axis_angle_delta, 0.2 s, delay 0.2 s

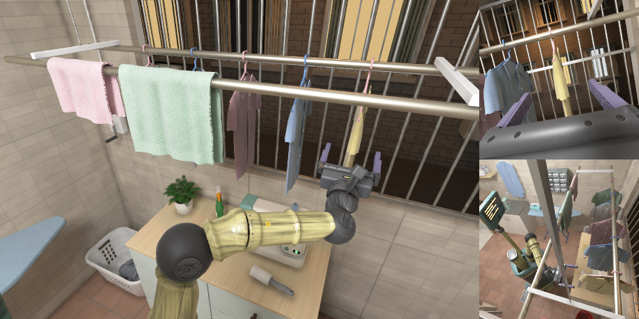R 288 -571 1563, 67 -68 30, -71 -70 0, 110. Camera -163 -100 1904, 80 -29 -52, -34 -94 -1

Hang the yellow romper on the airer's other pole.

position: 0.0 0.0 3.8
